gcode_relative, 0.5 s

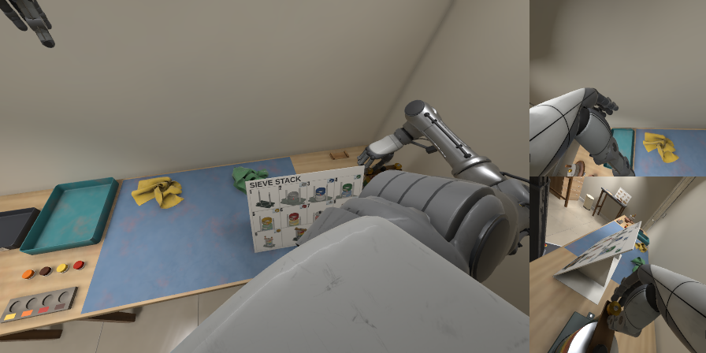R 190 -711 184, 0 0 -100, 58 82 0, 24, tips 15 30 134, 25 70 136, 6 70 135, -12 68 131. L 692 -62 670, 0 0 -100, -100 0 0, 104, tips 9 10 133, 25 -112 135, 6 -113 135, -11 -113 131. Base. Head -43 52. Camera 109 -57 783, 45 -42 -79, -69 -73 0

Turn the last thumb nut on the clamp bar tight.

T1 G91 G1 X-1.2 Y0.1 Z-0.2 A-0.4 B0.3 C-48.0 S5.9
T1 M100 (thumb) 0.7 13.9 -4.2
T1 M100 (index) -0.8 -7.2 -2.6
T1 M100 (middle) 0.0 -4.9 -0.9
T2 G91 G1 X-0.9 Y0.3 Z0.5
M100 (base) 0.0 0.1 0.0
